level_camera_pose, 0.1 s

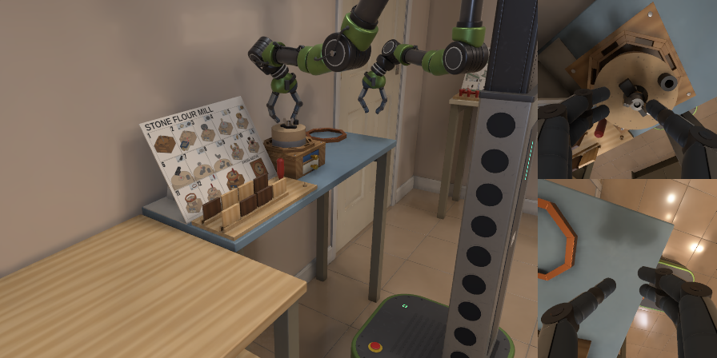R 405 426 1744, 0 100 0, 96 0 -26, 26, tips 0 -22 146, 12 20 147, -12 21 147. L 42 381 1491, 0 100 1, 97 0 24, 41, tips 0 30 146, 12 -28 147, -12 -28 146. Base. Camera 1387, -1 38 92, 100 3 0
R601606686500600500596500474026t500500500i500500500m500500500 L511595623500600501597500524041t500500500i500500500m500500500 B500500500

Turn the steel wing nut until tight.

Rt500499500m500501500 L511590622499600501597500526041t500499500i500502500m500501500
